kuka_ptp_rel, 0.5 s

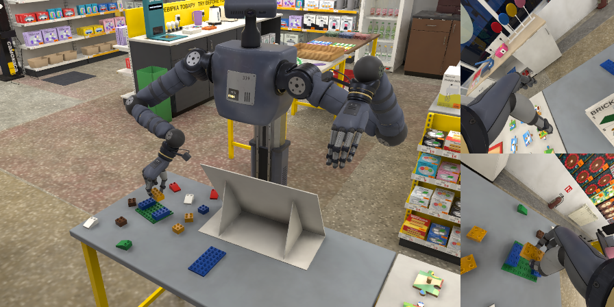R joints 39 50 -81 126 9 -89 92, 408 -200 103, -2 -7 -100, 96 -27 0, 14, tips 15 27 124, 15 67 125, 7 45 62, -10 43 56, -22 42 51. L joints -3 67 48 119 78 -103 12, 381 476 443, 0 0 -100, -100 0 0, 96, tips 15 12 123, 21 -106 124, 4 -106 125, -13 -107 122, -28 -104 102. Torso joints 777. Base. Camera 1286 760 907, -73 -51 -45, -56 83 -2

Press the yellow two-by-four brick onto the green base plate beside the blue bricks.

R: PTP_REL {A1 -4.43, A2 4.12, A3 -5.13, A4 -1.45, A5 -7.67, A6 9.14, A7 -1.08}
R: GRIP(0.0)
